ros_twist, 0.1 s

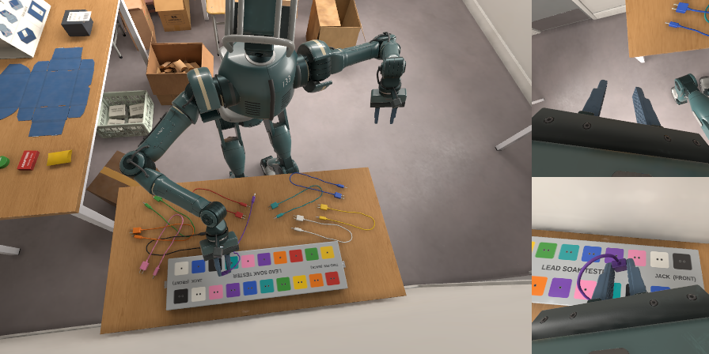R 600 -336 148, 69 -14 -71, -2 -98 18, 21. L 315 398 256, 35 13 -93, -53 -79 -31, 42. Base. Camera 697 -267 1045, -37 18 -91, 36 93 4

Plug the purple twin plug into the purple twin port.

right_twist: {linear: {x: 0.043, y: 0.023, z: -0.088}, angular: {x: 0.43, y: -0.26, z: -0.56}}
right_gripper: {position: 0.000}
left_twist: {linear: {x: 0.000, y: 0.000, z: 0.000}, angular: {x: 0.00, y: 0.00, z: 0.00}}
left_gripper: {position: 0.042}
cmd_vel: {linear: {x: 0.000, y: 0.000}, angular: {z: 0.00}}
